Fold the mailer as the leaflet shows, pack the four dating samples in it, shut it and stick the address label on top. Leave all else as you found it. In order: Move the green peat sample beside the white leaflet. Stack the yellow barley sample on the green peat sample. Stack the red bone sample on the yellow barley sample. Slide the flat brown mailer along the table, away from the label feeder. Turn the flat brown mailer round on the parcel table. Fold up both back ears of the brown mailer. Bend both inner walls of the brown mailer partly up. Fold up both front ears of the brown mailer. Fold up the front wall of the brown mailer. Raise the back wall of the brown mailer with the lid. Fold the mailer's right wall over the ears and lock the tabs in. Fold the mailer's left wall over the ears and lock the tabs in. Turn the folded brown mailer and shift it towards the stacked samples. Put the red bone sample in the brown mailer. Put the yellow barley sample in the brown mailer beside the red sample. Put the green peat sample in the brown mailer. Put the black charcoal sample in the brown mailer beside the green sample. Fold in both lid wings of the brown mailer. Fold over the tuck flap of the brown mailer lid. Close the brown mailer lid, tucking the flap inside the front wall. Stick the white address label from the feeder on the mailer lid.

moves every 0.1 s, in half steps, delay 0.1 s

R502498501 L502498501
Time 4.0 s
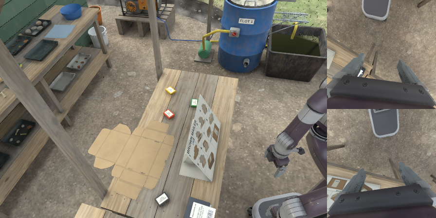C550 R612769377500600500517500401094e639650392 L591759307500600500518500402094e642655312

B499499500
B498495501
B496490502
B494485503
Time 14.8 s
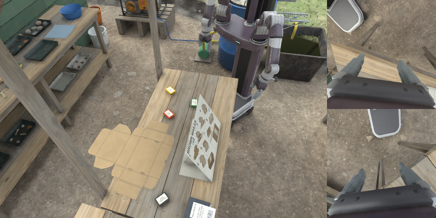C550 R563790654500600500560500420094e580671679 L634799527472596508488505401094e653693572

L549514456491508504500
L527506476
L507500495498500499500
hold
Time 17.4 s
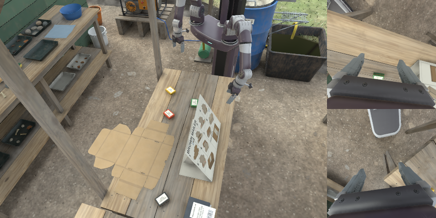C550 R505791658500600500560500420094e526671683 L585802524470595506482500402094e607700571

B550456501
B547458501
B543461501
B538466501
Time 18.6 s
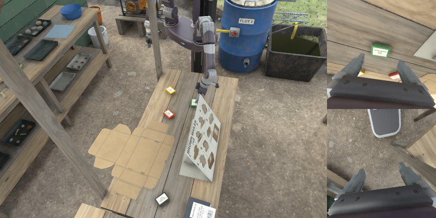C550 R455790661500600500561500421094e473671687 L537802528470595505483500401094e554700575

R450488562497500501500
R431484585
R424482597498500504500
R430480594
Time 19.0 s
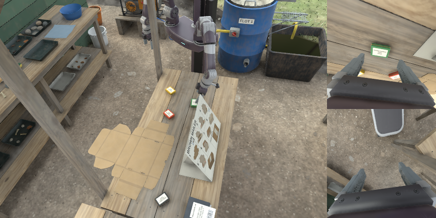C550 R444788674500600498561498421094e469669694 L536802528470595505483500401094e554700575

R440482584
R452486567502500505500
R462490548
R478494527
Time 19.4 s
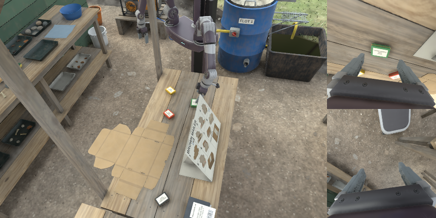C550 R433785690498600497561499421094e466668705 L537802528469595505483500401094e554700575

hold
R500498504
hold
hold
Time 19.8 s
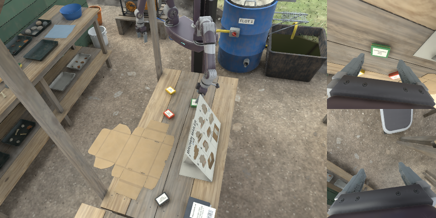C550 R431784692497600498561500421094e465667707 L537802528470595505483500401094e554700575

hold
R500498504
R499498506
hold
hold
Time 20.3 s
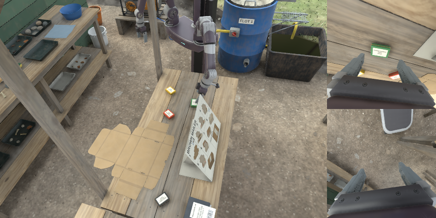C550 R431784692497600498561500421094e465667707 L537802528470595505483500401094e554700575

hold
L492520507
L484544512499500502500
L479560514501500503500
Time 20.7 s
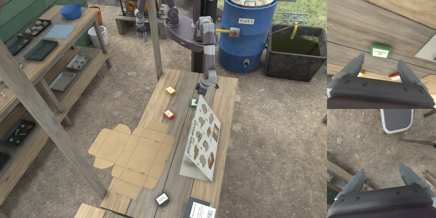C550 R431784692497600498561500421094e465667707 L535805528469595505483500402094e554701575

L479564514
L482554508
L488538505
L493518505
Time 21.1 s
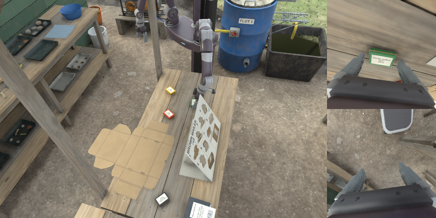C550 R431784692497600498561500421094e465667707 L531818530468595506483501402094e551710571

hold
hold
L501496503499500502471
hold
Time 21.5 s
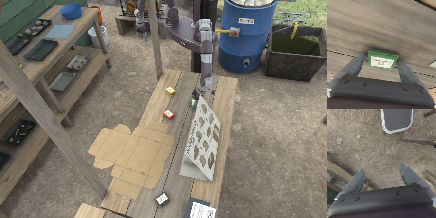C550 R431784692497600498561500421094e465667707 L531820530468595506483500402092e551712571

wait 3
L501498503500500500492
hold
hold
L521470491
L543446480500494500500
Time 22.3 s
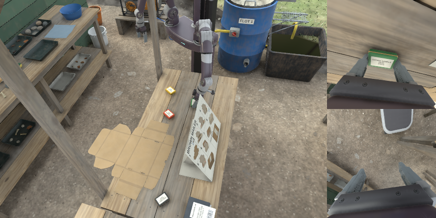C550 R431784692497600498561500421094e465667707 L531819530468594506482500402071e551712571

L556454469500474496500
L560474462502452492500
L563490457502440492500
L564496453500436491500
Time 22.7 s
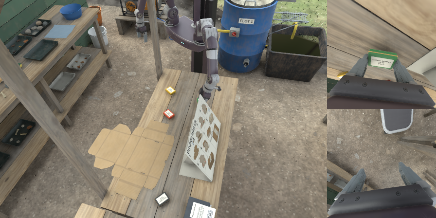C550 R431784692497600498561500421094e465667707 L543811522470595499507502400071e557708572

L564500453499436493500
L564500453498436495500
L563498455497438496500
L565498456496438498500
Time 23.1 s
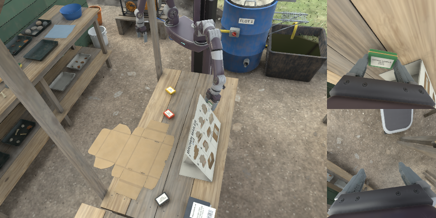C550 R431784692497600498561500421094e465667707 L557812512478597487553501415071e562710571

L560498458496438500500
L555500462495438502500
L548498467492438502500
L541498470492440502500
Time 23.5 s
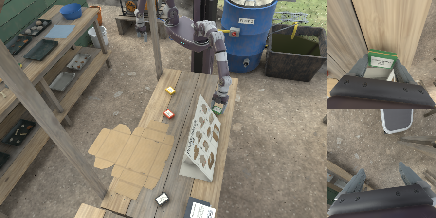C550 R431784692497600498561500421094e465667707 L569812502486596476585500448071e567714570

L533498477494456503500
L526498482495474502500
L515498493497488501500
hold
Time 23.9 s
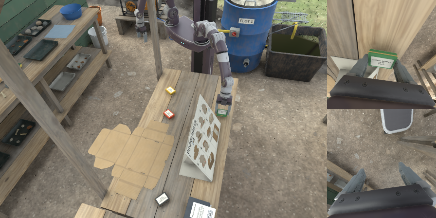C550 R431784692497600498561500421094e465667707 L576812497492595469597500474071e569716570

hold
L499496502
hold
L500500500
L498512492
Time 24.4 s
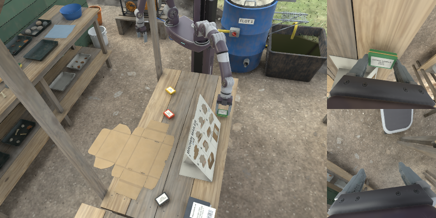C550 R431784692497600498561500421094e465667707 L576812497492595469597500475071e569716570

L494524485
L495530488
L498526495
L500514500
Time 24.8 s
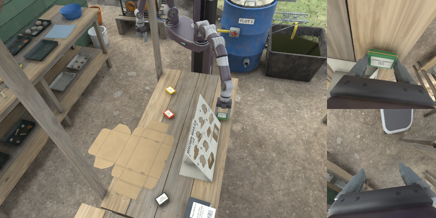C550 R431784692497600498561500421094e465667707 L575818494492595469597500475071e569722568

L499502502498498499515
hold
L500496504500500500500
hold
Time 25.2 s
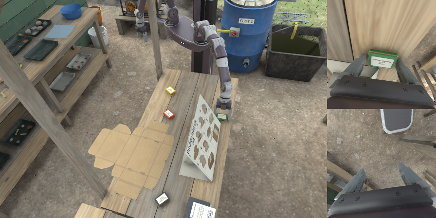C550 R431784692497600498561500421094e465667707 L575819494492595468597500475086e569724567

L500494504
L492470523
L479446543500502500500
L452446563503510499500
L425462575505518498508
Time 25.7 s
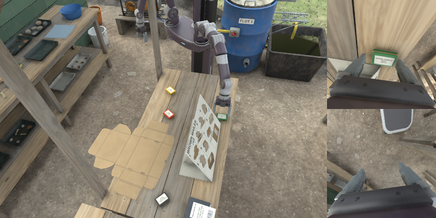C550 R431784692497600498561500421094e465667707 L573814498492594468597500475086e568715570

L408476580507522499500
L405486578507522499500
L405490578507522499500
L404488580505522498500
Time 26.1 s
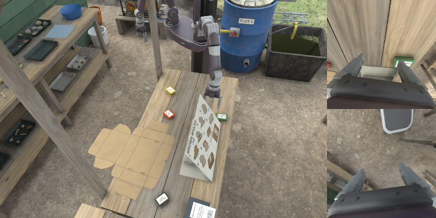C550 R431784692497600498561500421094e465667707 L555808514489596473592500461094e558701576

L403488581505522498500
L404488580505522498500
L404488580505524498500
L404488580505524498500
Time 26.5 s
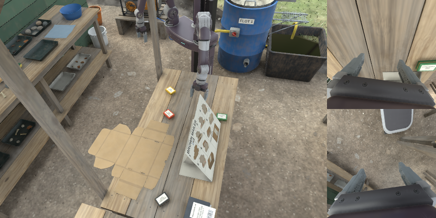C550 R431784692497600498561500421094e465667707 L535806531487597478585499447094e547693582

L404488580505522498500
L402488579506522497500
L402488579506522497500
L406488576505524498500
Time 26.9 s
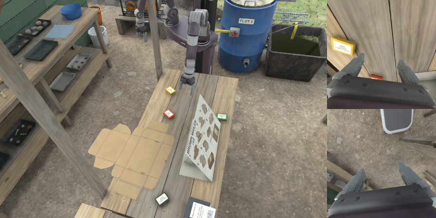C550 R431784692497600498561500421094e465667707 L514804548487598483575499434094e534688590

L414490569504524497500
L427492558504522497500
L443492546503514499500
L458494534502506501500
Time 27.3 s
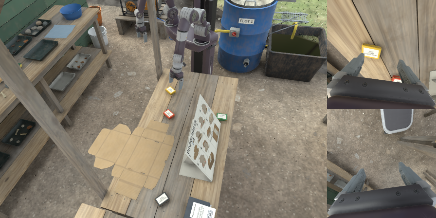C550 R431784692497600498561500421094e465667707 L496803562487598488563499422094e522685597

L478496520
hold
hold
hold
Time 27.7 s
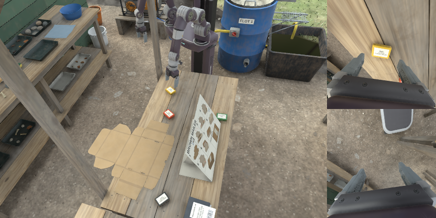C550 R431784693497600498561500421094e465667707 L490802567487599489561499421094e519685600

hold
Re502500501 L497522501e485516482
L493548496
L490564492
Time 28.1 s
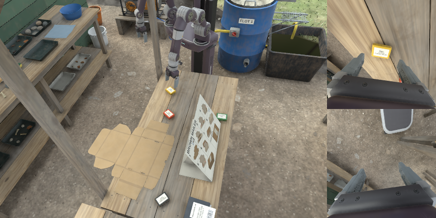C550 R431784693497600498561500421094e466667707 L490804567487599489561500421094e518686599

L489566494
L493554496
L496540498
L500522500
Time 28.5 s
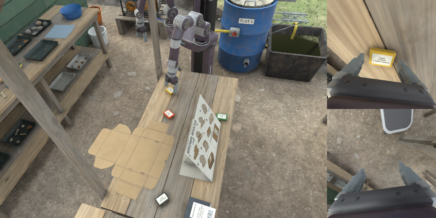C550 R431784692497600498561500421094e466667707 L488817565487599489561500421094e513697593

hold
hold
L500498500500498500471
hold
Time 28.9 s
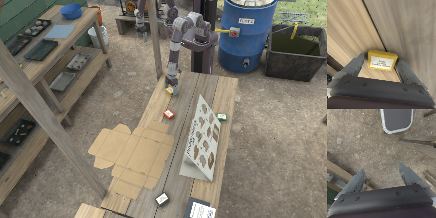C550 R431784692497600498561500421094e466667707 L488820565487599489561500421094e512700592

L501498503
hold
L502498501
L502498501499500502492
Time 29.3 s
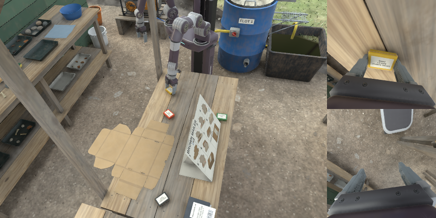C550 R431784692497600498561500421094e466667707 L487820565487599489562500421071e512700592

hold
hold
hold
L521470495
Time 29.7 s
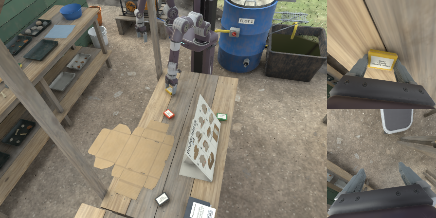C550 R431784692497600498561500421094e466667707 L487820565486598489562500421071e512700592

L543444487
L568450467504492502500
L589472446504484505500
L595488431502478505500
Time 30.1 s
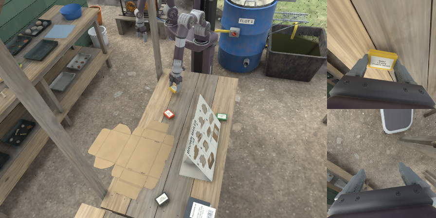C550 R431784693497600498561500421094e466667707 L498812560485598490565502424071e520693592

L597494428501478503500
L597496428501478503500
L597496428499478502500
L597494428498478499500
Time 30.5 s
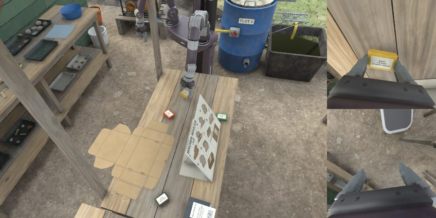C550 R431784692497600498561500421094e466667707 L518810543483598489576506435071e535694585

L598494429498478499500
L597496428498478499500
L597496428499478497500
L595494427500478496500
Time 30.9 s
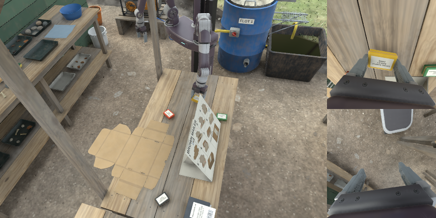C550 R431784692497600498561500421094e466667707 L539810527485598486585506448071e548698579

L595494427498476495500
L597494428498478495500
L597494428498478495500
L588494434498478495500
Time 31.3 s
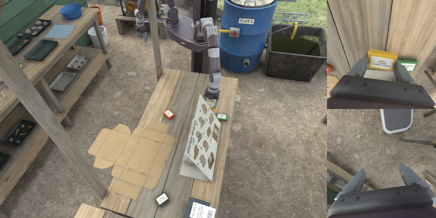C550 R431784692497600498561500421094e466668707 L559809511490598485593503462071e559706573

L577496442498478495500
L562496454498486495500
L547494464499494497500
L527494480498498499500
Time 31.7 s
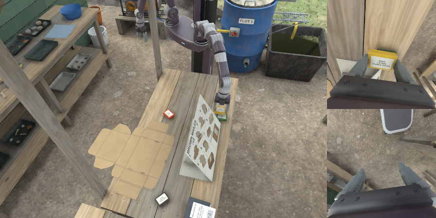C550 R431784692497600498561500421094e465668707 L574809499495599484597500474071e566717568

hold
hold
hold
L501498503
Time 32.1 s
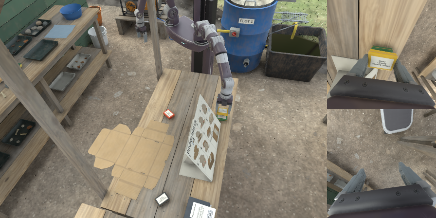C550 R431784692497600498561500421094e465668707 L576808497495598483597500475071e567720568

L502502501
L498514495
L496526486
L497530489
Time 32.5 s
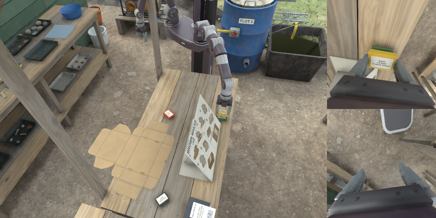C550 R431784692497600498561500421094e465668707 L576811496495599484597500475071e567723567

L499526497
L499514502
L501502503498498499515
hold
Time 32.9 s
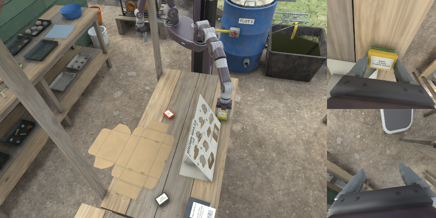C550 R431784692497600498561500421094e465667707 L576815494496598483597500475072e567729566

L499500502500500500500
hold
L499492506
L490468522
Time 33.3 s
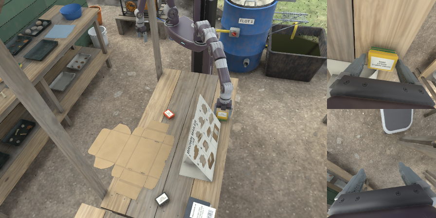C550 R431784692497600498561500421094e465668707 L575816494496599483597500475086e567730566

L473446537499502502500
L438448550497512505500
L404466559492522510508
L388482559492526511500
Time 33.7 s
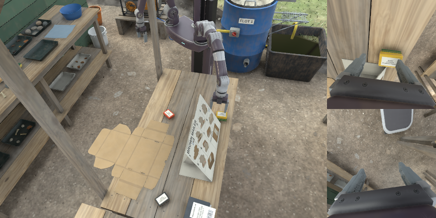C550 R431784692497600498561500421094e465668707 L566807503492598481595501470087e564714569

L382490556492528511500
L380492548491530513500
L378492540489530512500
L372492526490530510500
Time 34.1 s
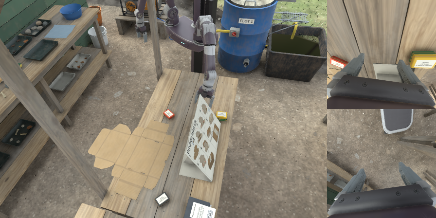C550 R431784692497600498561500421094e466668707 L541805513480595477586506450094e554702575

L372492509490528510500
L370492495488528509500
Re502500501 L372492487486530508500e441514495
L384492487485530506500
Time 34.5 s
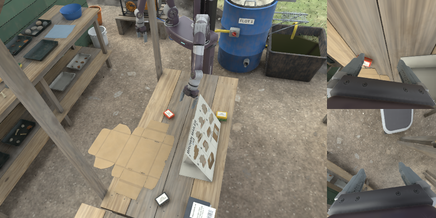C550 R431784692497600498561500421094e466668707 L513804515470592474574505433094e542702577

L399494488486528504500
L418494492489520503500
L439494494492512502500
L469494499
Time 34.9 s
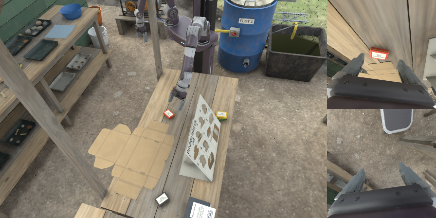C550 R431784692497600498561500421094e466668707 L493804512463589473561501421094e532706577

L491496500
L499496502499502502500
hold
L500498500
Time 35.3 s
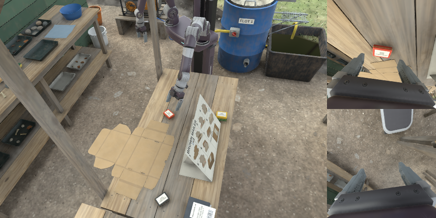C550 R431784692497600498561500421094e466668707 L491804512462588472560500420094e530706577

hold
L498500499
L489518492501498498500
L477538483501496498500
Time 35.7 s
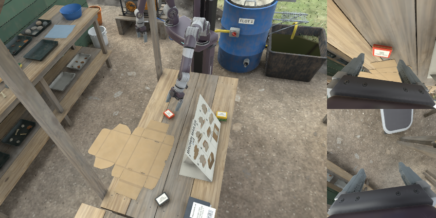C550 R431784692497600498561500421094e466668707 L490804511462588472560500420094e530707577

L471554477501496498500
L470560476501496498500
L474552481498496499500
L483536489497498501500
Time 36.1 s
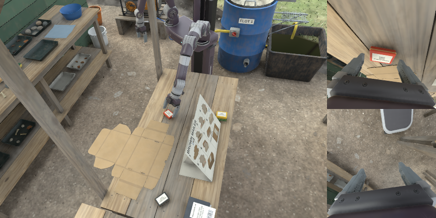C550 R431784692497600498561500421094e466668707 L484816506465590473562500421094e525720573

L494518494
hold
hold
L501498503500500500471
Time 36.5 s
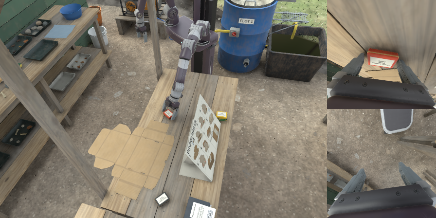C550 R431784692497600498561500421094e466667707 L482820505465589472562500422094e524726572

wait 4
L501496503500500500492
hold
hold
hold
